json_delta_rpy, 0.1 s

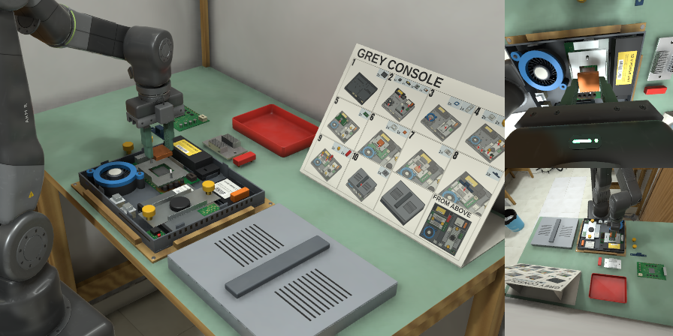R 445 62 69, 0 0 -100, 99 -13 0, 39. Base. Camera -286 -892 734, 63 58 -52, 68 -73 0

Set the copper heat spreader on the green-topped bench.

{"arm": {"position": {"x": -2.7, "y": 10.4, "z": 7.4}, "grip": 0.27}}
